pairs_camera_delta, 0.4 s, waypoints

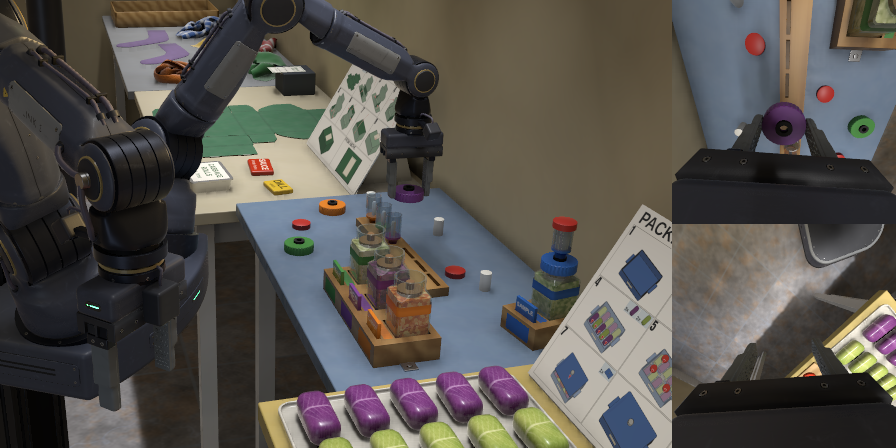R -202 156 917, -3 92 39, 47 -33 82, 76. L 141 -66 1733, -2 92 39, -97 7 -23, 58. Base. Camera 742, 3 -92 -39

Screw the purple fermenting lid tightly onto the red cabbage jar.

R: position x=+0 y=+0 z=+0 rotation rx=+0.1 ry=+0.0 rz=+0.0 | L: position x=-18 y=+16 z=-101 rotation rx=+0.8 ry=-26.5 rz=-10.7 grip=-10 | base forward=+0 left=+0 turn_left=+0.0
